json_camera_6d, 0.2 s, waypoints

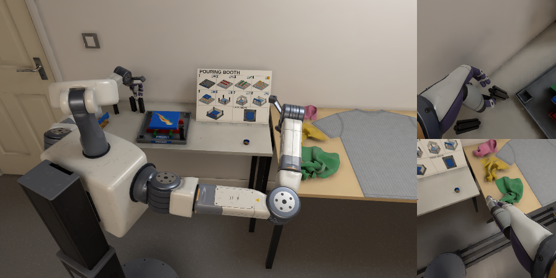R 244 22 1196, -53 63 56, 69 -7 73, 29, tips 55 104 74, 27 141 100, 4 153 102, -18 145 98, -40 123 85. L -411 -252 1741, 1 76 65, -19 64 -75, 38, tips 15 -20 124, 23 -73 125, 7 -73 125, -10 -40 66, -21 -40 59. Base. Camera 1846, -1 -76 -65
{"right": {"position": [0.244, 0.022, 1.196], "rotation": [-0.496, -0.773, 0.396, 0.685, -0.069, 0.725], "gripper": 0.029, "thumb": [0.055, 0.104, 0.074], "index": [0.027, 0.141, 0.100], "middle": [0.004, 0.153, 0.102], "ring": [-0.018, 0.145, 0.098], "little": [-0.040, 0.123, 0.085]}, "left": {"position": [-0.411, -0.252, 1.741], "rotation": [0.982, 0.116, -0.151, -0.190, 0.639, -0.746], "gripper": 0.038, "thumb": [0.015, -0.020, 0.124], "index": [0.023, -0.073, 0.125], "middle": [0.007, -0.073, 0.125], "ring": [-0.010, -0.040, 0.066], "little": [-0.021, -0.040, 0.059]}, "base": [0.000, 0.000, 0.000]}

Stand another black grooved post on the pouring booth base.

{"right": {"position": [0.245, 0.022, 1.197], "rotation": [-0.496, -0.773, 0.395, 0.685, -0.069, 0.726], "gripper": 0.028, "thumb": [0.055, 0.104, 0.074], "index": [0.027, 0.144, 0.097], "middle": [0.004, 0.153, 0.103], "ring": [-0.018, 0.145, 0.098], "little": [-0.040, 0.123, 0.085]}, "left": {"position": [-0.405, -0.233, 1.760], "rotation": [0.982, 0.117, -0.150, -0.190, 0.639, -0.745], "gripper": 0.030, "thumb": [0.015, -0.024, 0.124], "index": [0.023, -0.068, 0.125], "middle": [0.007, -0.068, 0.125], "ring": [-0.010, -0.040, 0.065], "little": [-0.022, -0.040, 0.058]}, "base": [0.000, 0.000, 0.000]}
